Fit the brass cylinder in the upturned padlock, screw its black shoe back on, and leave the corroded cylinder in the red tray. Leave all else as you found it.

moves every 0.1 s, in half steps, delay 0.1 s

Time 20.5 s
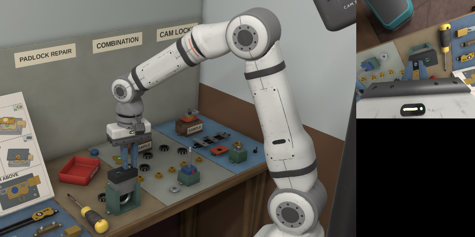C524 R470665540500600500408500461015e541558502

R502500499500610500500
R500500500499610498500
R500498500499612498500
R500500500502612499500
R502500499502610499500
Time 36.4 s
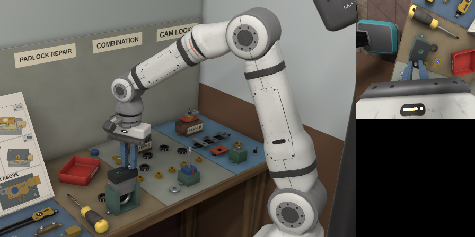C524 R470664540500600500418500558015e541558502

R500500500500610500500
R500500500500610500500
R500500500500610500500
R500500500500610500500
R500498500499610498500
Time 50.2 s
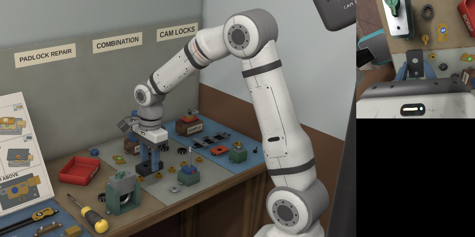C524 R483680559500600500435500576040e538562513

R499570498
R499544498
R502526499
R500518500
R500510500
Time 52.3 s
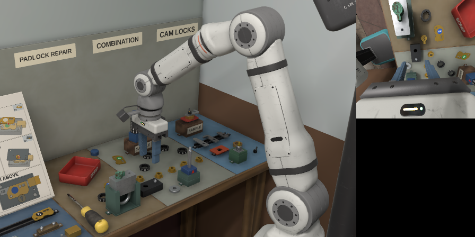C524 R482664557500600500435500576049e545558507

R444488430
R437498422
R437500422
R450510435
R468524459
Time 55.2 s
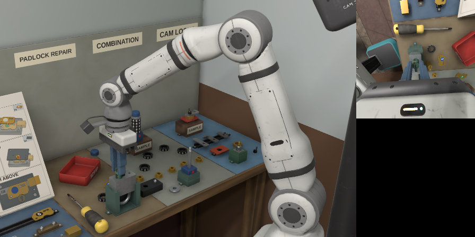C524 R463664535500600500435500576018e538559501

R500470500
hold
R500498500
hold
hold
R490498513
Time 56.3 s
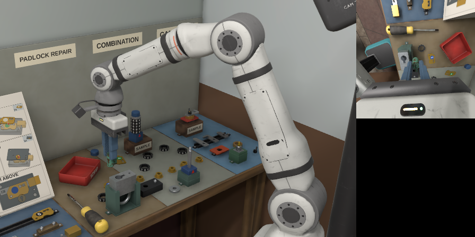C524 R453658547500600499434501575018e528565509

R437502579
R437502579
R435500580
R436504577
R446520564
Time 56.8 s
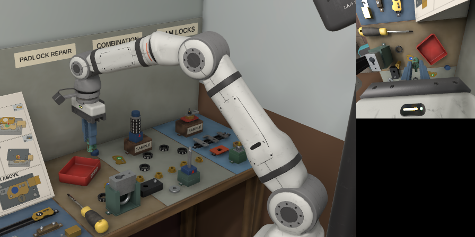C524 R435659569501600499434501575018e511582523

R458540550
R476564528
R491584512
R498586501
R500576500
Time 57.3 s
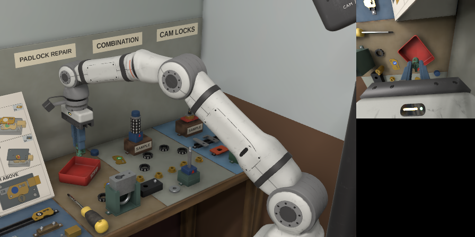C524 R428673578500600499434501575018e504593529

R500556500
R500534500
R500518500
R502512499
R502506499
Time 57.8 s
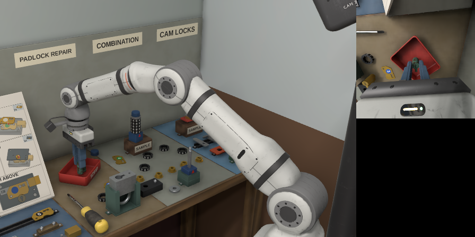C524 R428687578500600500434500575018e502598531

hold
hold
R500502500500500500510
hold
hold
hold
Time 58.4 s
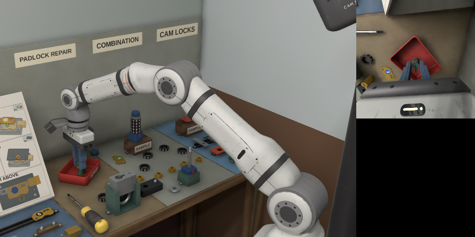C524 R428688578500600500434500575026e502598531

R500488500
R500472500
R500446500
R502418499
R506402495
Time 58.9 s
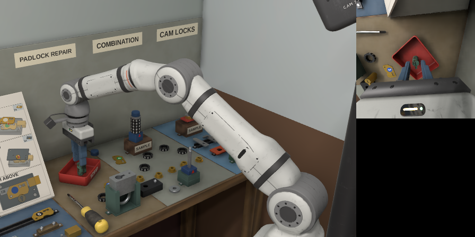C524 R428679578500600500434500575028e504594529

R517402489
R539422478
R564452466500498500500
R583476454500496500500
R592492449500494500500
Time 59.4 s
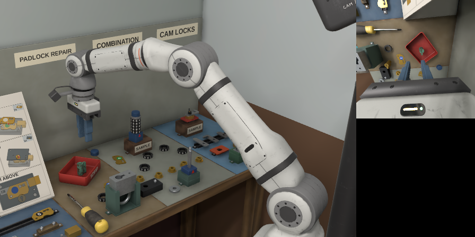C524 R438660572499600500433499575028e517577521

R594500448
R594502448499496498500
R585518453499496498500
R568542463499496498500
R545564476
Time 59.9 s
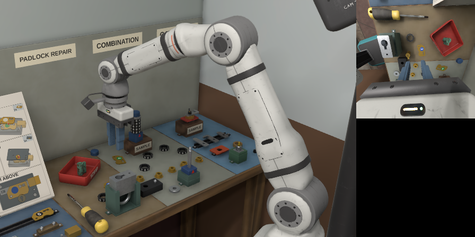C524 R462662559499600500430499572028e533563511

R520580490
R505576496
R500558500
R500534500
R500516500
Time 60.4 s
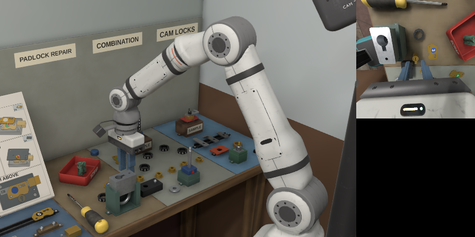C524 R466680556500600499430500571028e529567514

hold
R500500500
hold
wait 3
R502514499
R503526500
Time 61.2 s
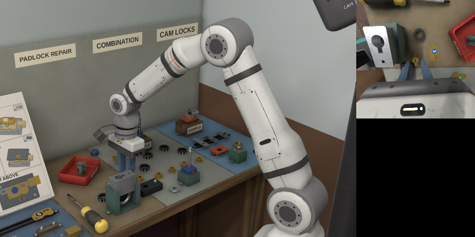C524 R466681556500600500430500571028e528567515

R501530502
R501524502
R500516500
hold
R500502500
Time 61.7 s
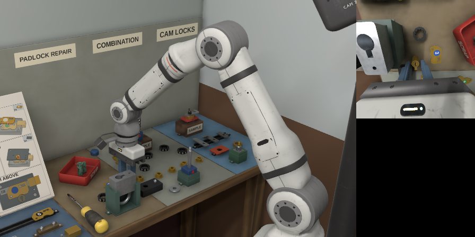C524 R467688557500600500430500571028e526569517

hold
hold
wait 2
R502500499500498500472
hold
hold
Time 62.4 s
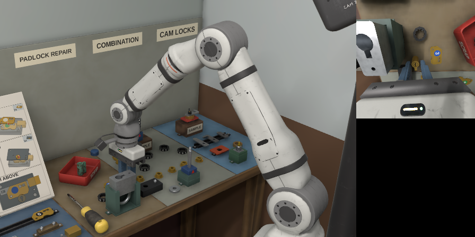C524 R467688557500600500429500570019e526569517

hold
hold
hold
R500488500
R500470500
R500444500
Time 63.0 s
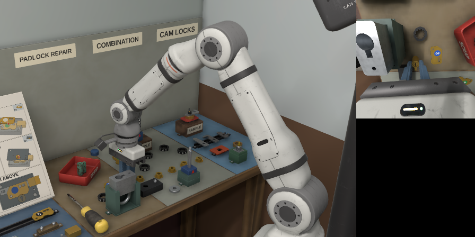C524 R467686557500600499429500570018e527568516

R500416500501502502500
R499400496
R500398490
R496418472499502498500
R493446445499506498500
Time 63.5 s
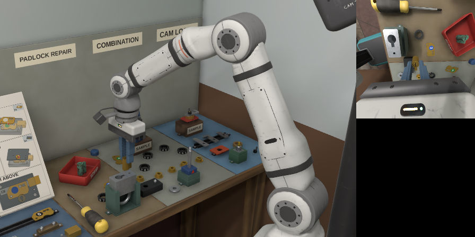C524 R467665556499600500430499571018e535562510

R490472425500506500500
R490490415500506500500
R492504428500506500500
R495514458
R498516484
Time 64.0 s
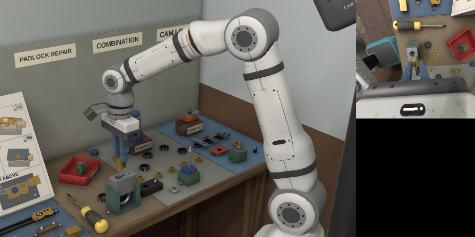C524 R464659536500600501434499575018e540558500

R499510496
R499504498
hold
hold
hold
hold
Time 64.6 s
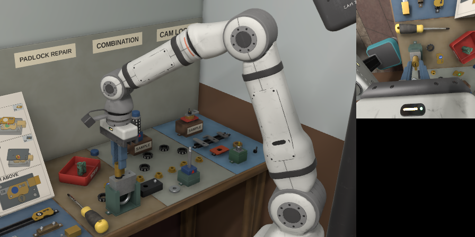C524 R464661535500600500434500575018e539558500

hold
R501502502
R501506502500498500500
R501508502
R500508500
R500508500
R500508500
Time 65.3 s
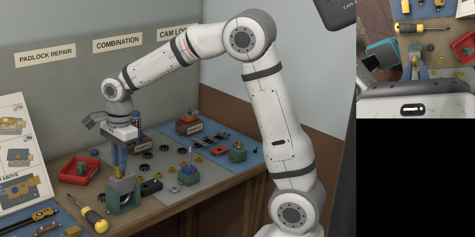C524 R464663535500600500433500574018e538559501

R500506500
hold
hold
R500508500
R500516500
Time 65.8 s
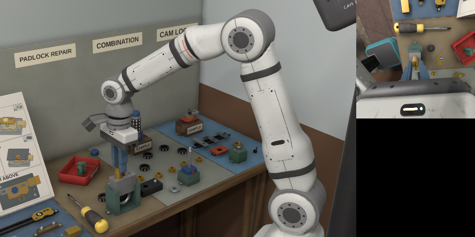C524 R464664535500600500433500574018e538559501

R500520500
R502518499
R502514499
R500510500
hold
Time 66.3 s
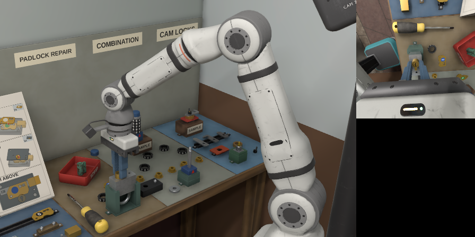C524 R464668535500600500433499574018e536560502

R500506500
hold
hold
R500506500499500498533
hold
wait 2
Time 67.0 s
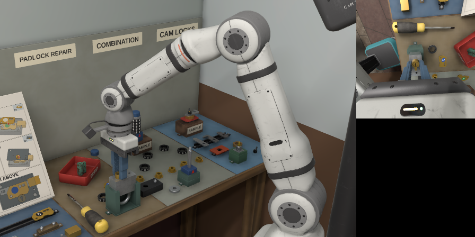C524 R464669535500600500433500574029e535560502

hold
hold
hold
hold
R500492500
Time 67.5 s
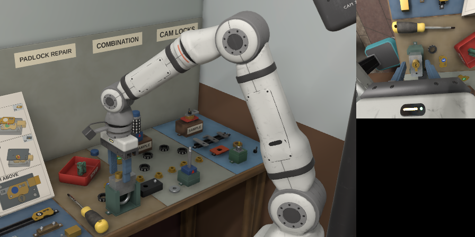C524 R464669535500600500433500574051e535560502

R500476500
R502464503
R509458508
R521466524
R535482546
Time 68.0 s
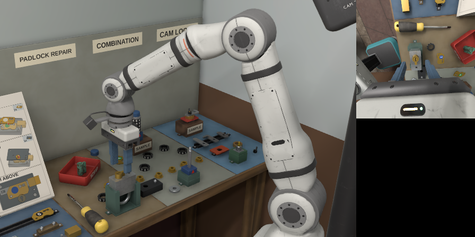C524 R466661538500600500433500574051e540558501

R549494563
R555500571500502500500
R556506570
R550514562
R535532546
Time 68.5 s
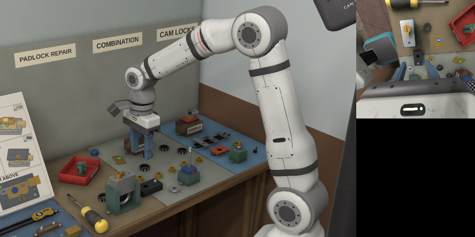C524 R479661554500600499434500575051e544558505

R520558525
R509576511
R502582503
R500572500
R498552501
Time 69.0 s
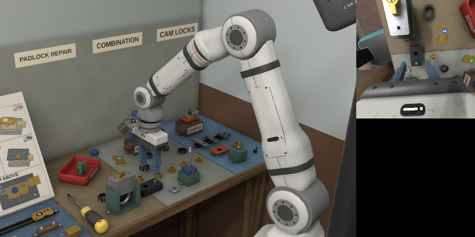C524 R483681559500600499434501575051e538562514

R500530500
R502512499
hold
hold
hold
hold
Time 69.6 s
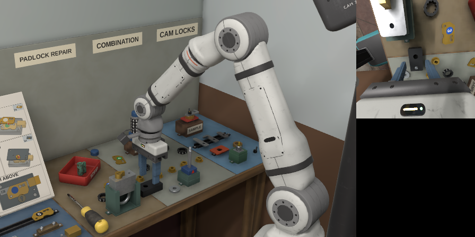C524 R483685559500600500434500575051e536563515

R500516500500502500500
R500532500
R500536500
R502530499
R500518500
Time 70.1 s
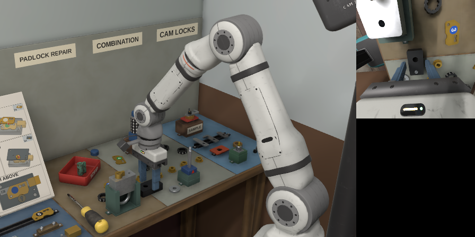C524 R483692559500600500434500576051e533566518

hold
R500500500
hold
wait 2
R500500500500500500496
hold
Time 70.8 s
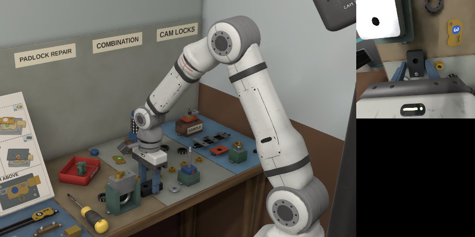C524 R483692559500600500434500576048e533566518

R500500500500500500496
R500500500500500500496
R500500500500500500496
R500500500500500500496
R500498500500500500496
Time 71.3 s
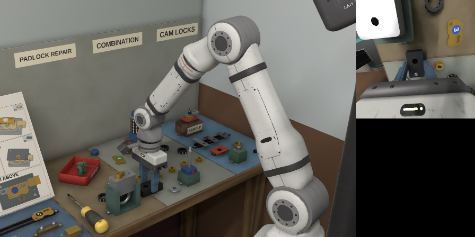C524 R483693559500600500434500576041e532566518

hold
R500490500502500499496
R500476500
R502452499501500502505
R502426499
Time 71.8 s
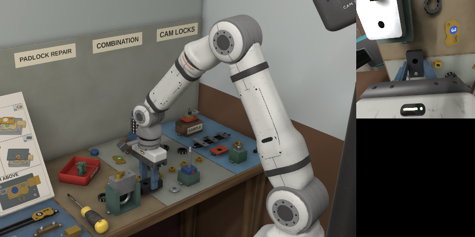C524 R483687559500600501434500576040e535564516

R502412499
R499408498
R498410497
R494416492
R482436476
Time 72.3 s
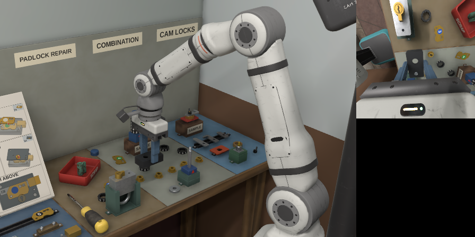C524 R482663558500600501434499576040e545558507

R464462457
R450482438
R441494427
R441500427
R445502431
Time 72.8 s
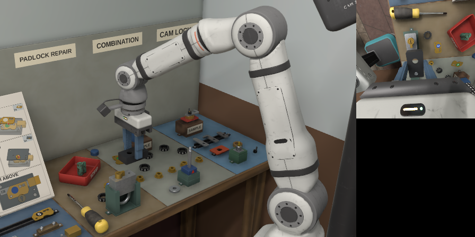C524 R471658544500600501435499576040e544557502

R458506449
R477516470
R491518489
R498510497
hold
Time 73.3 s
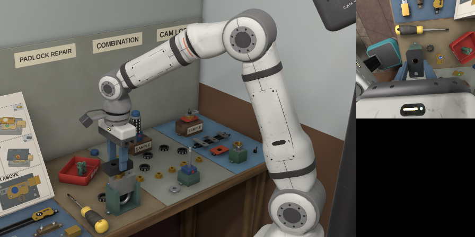C524 R463661534500600501435499576040e539559500

R500500500
hold
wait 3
R506504505
R510510510499498498500
R513512513
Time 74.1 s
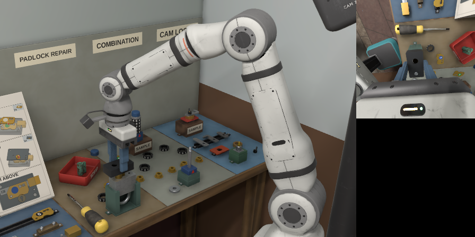C524 R464662535500600500434500575040e538559501

R511514511500500500500
R508516507
R504516502
R500510500
R500504500
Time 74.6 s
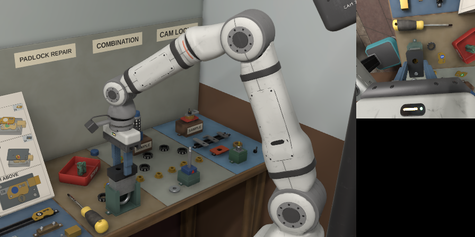C524 R465666537500600500434500575040e538559502

R500502500
R500504500
hold
hold
hold
R500500500
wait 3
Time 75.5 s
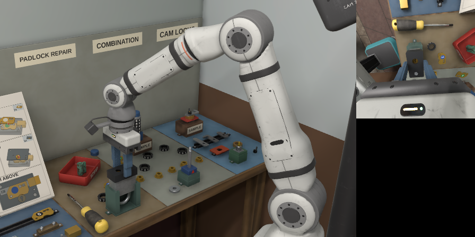C524 R465667537500600500434500575040e537559502

hold
R502500499
hold
R502502499
R500502500
R500504500
R500504500
